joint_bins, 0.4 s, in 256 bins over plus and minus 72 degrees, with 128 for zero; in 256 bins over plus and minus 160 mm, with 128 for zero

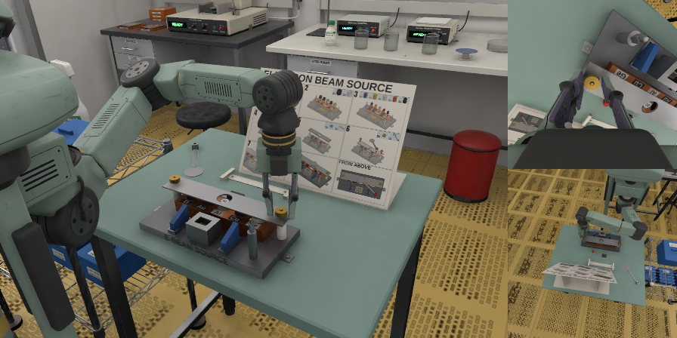R joints -18 109 76 114 67 94 -128, 531 -286 100, 0 0 -100, -47 88 0, 31. Torso joints 617. Base. Camera -97 -651 595, 72 49 -49, 54 -84 -5

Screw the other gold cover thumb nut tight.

128 128 128 128 128 128 128 45 128 128 128 128
